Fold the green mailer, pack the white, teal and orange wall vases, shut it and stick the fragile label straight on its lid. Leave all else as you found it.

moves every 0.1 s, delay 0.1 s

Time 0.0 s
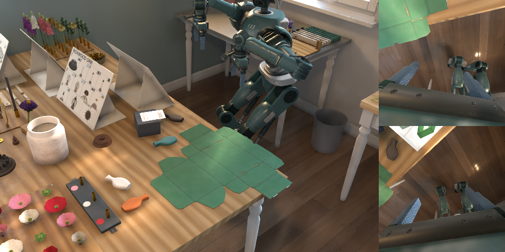C535 R510708731500600500477500597110e515666804 L555727665500600500477500597110e620696634

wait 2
L498500502501499500500
L496500504503498501500
L493500506505497501500
L490500509506496502500
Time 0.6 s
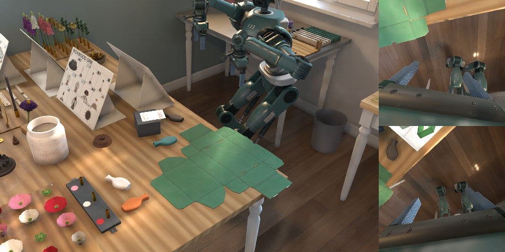C535 R510708731500600500477500597110e515666804 L554727666499600503475497597110e620696634

L487500512508495502500
L485499515510493503500
L482498517512492503500
L479497519513490503500
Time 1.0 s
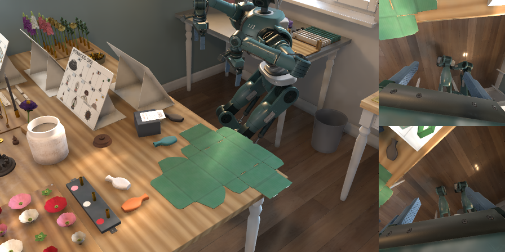C535 R510708731500600500477500597110e515666804 L548727671495599516467483593110e618693634

L475496521515488503500
L471493522517486503500
L468491522519483502500
L464488522520482502500e489488501
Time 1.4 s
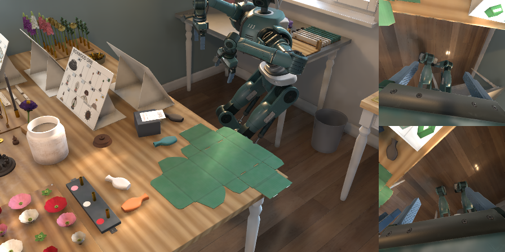C535 R510708730500600500477500597110e515666804 L537724681486592536451462578110e614689634

L460483522522480503500e488487502
L457478521524479504500e489489502
L453472518526478504500e487488503
L450466513526477505500e487489503
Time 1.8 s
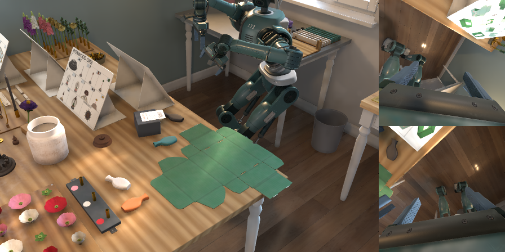C535 R510708731500600500477500597110e515666804 L519716690469575558434438544110e608684635

L447462506527475505500e487488504
L444460498528473505500e487488504
L442458489528471505500e486488505
L442459479528470504500e485489505
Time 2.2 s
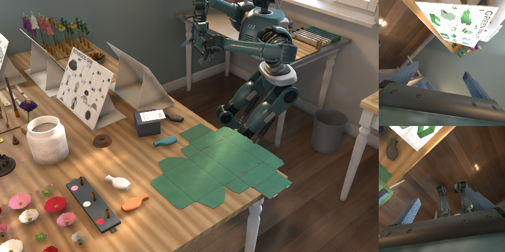C535 R510708730500600500477500597110e515666804 L492697690436542565433428482110e601677638

L443461469529468504500e485488506
L445463458530466504500e485487507
L451467449529465504500e486489507
L456471441531463503500
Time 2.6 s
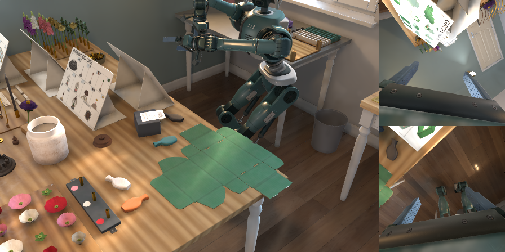C535 R510708731500600500477500597110e515666804 L472683677412518544455442432110e595673640

L464478438536463502500
L475488441541465500500e486491508
L485499445544468498500e487492508
L493509449544469498500e488492508
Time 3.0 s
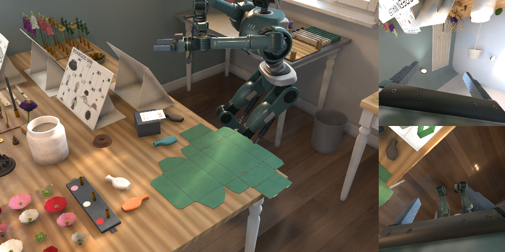C535 R510708731500600500477500597110e515666804 L458676652400506499501492400110e588668644

L499517454543469498500e488493508
L504524458541468498500e487494508
L510529464539468498500e487494508
L515532469537468497500e488494508
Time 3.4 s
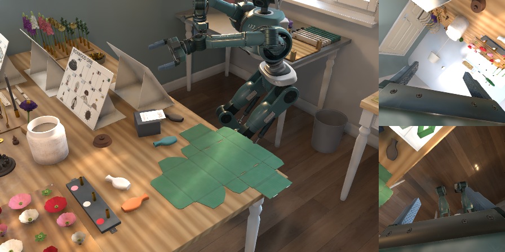C535 R510708730500600500477500597110e515666804 L458684632410522462544550425110e583665647

L519534477535469497500e488495508
L521535484535467498500e487496509
L518530491538464502500e483502508
L509521497538464508500e480510505
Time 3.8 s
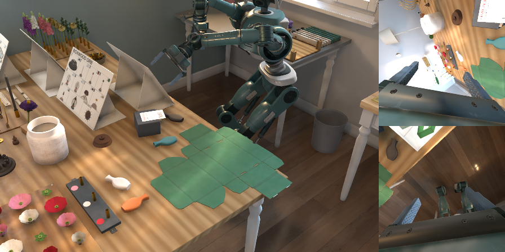C535 R510708730500600500477500597110e515666804 L466698623435551443567573489110e578663650

L503518500536466511500e480515502
L502518502534468510500e481518501
L503519505532470508500e483517502
L504521508531471506500e485517502
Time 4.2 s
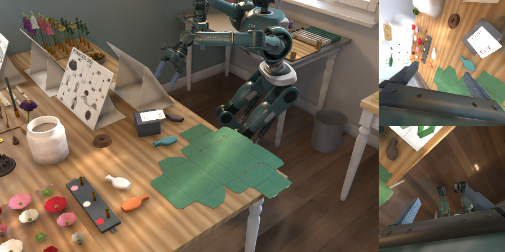C535 R510708730500600500477500597110e515666804 L468707624455573449543568559110e569669652

L505521510528473504500e487517501
L507521511526476502500e489516500
L507519511524478500500e491514502
L507517511522480499500e491513502
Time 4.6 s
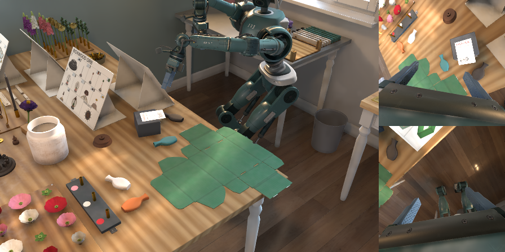C535 R510708730500600500477500597110e515666804 L471717629469590471506532594110e563678652

L506515511519483499500e493513500
L506513510516485498500
L505510508513488498500
L504508507511491498500
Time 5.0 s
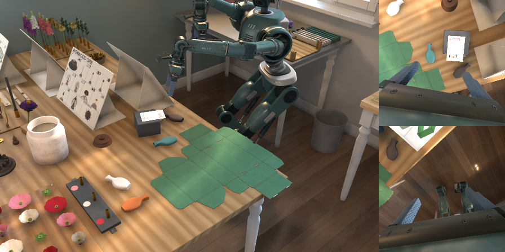C535 R510708730500600500477500597110e515666804 L474722633475596487486510598110e561682653

L503506505508493498500
L502504503505495499500
hold
hold
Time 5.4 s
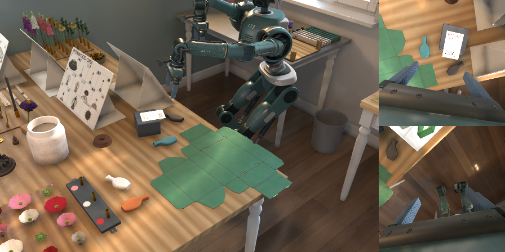C535 R510708731500600500477500597110e515666804 L475724635478597495476500597110e559683653

L500500500
B501501502
B503505507
B506510514
B509514522
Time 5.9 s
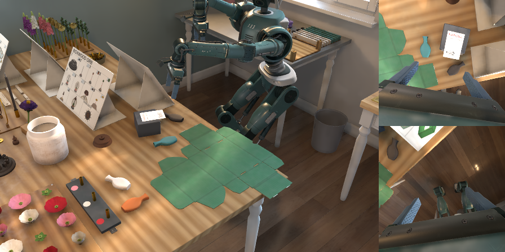C535 R510708729500600500477500597110e514666802 L475724633478597494476500597110e560683652

B512519529
B515524535
B517527540
B518530546
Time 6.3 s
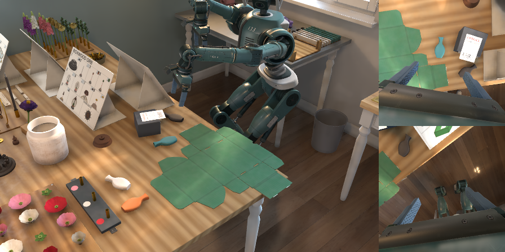C535 R511708712500600500469500595110e509666786 L484724614479597492468500595110e567683639

B520533550
B521536553
B522537555
B522538556
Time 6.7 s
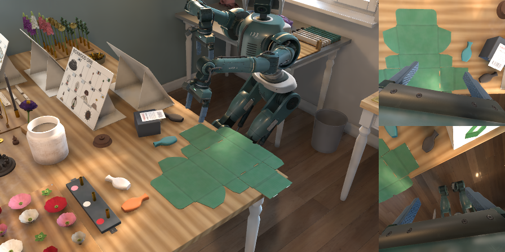C535 R517708678500600500453500588110e502666746 L507725577480597489452500588110e587683614

B523538557
B523538557
B522537556
B521536553
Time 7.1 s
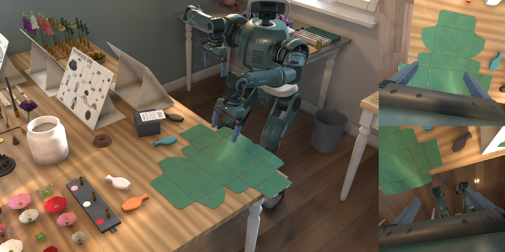C535 R527708649500600500440500580110e502666718 L533724548482597486440500580110e604683598

B520534551
B518531546
B517527541
B515523535
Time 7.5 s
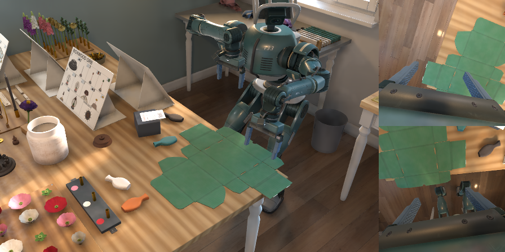C535 R544708619500600500427499569110e508666680 L567725520484597483427500568110e630683581

B512519530
B509515523
B506510515
B504505508
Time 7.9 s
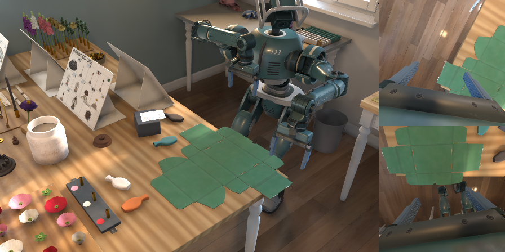C535 R553708606499600500422499563110e512666668 L584725509486597482422500563110e639683576

hold
hold
hold
hold
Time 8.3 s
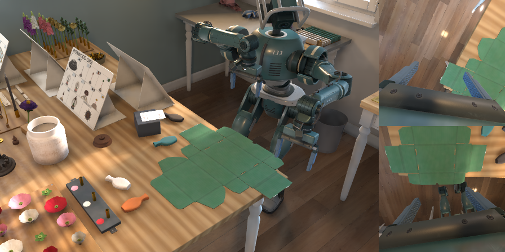C535 R554708604500600500422500562110e512666665 L586724508486597482421500561110e641683575

hold
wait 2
R482515499499502501460 L489515506500502500460
R465531498497503502460 L477530513500504500460
R457537497497503502460 L471537515501505499460
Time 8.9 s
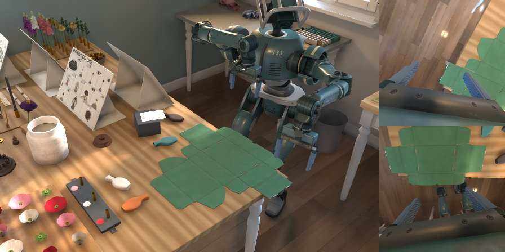C535 R552710604499600499422499563108e510667666 L585727509486597482422500562108e641684575

R458535497497503503460 L472535515501506500460
R459535497497504503460 L473535516500506500460
R458537498497504503460 L472536516500505500460
R458536498497504503460 L472536515500505500460e485513500
